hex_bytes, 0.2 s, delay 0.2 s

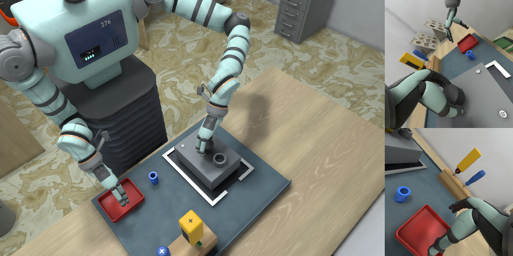R -268 774 374, 0 100 0, 66 0 -75, 81, tips 13 -10 103, 18 89 104, 3 90 105. L 4 745 511, 1 100 1, 46 -1 89, 51, tips 13 -8 105, 18 -72 105, 3 -72 105. Base. Camera 877, -4 79 61, 100 5 0

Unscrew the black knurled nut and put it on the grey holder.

8008008008008008000008008008008008008008008008007FF7F48018007F8D455F6800800800800800800800800800800800800
